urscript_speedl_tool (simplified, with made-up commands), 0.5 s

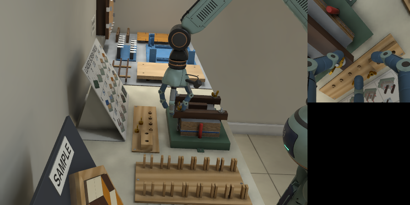R 104 547 1236, 0 100 1, -94 0 -33, 53, tips 0 -37 147, 29 16 147, -28 17 147. Base. Camera 671, 3 40 92, 100 -7 0

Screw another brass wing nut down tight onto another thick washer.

speedl(in_tool([-0.054, 0.005, 0.001, 0.00, -0.01, 1.21]), a=5)
rq_move(183)
set_thumb([0.000, 0.010, -0.004])
set_index([0.000, 0.000, 0.000])
set_middle([0.000, 0.000, 0.000])
set_base([-0.001, 0.001, 0.001])
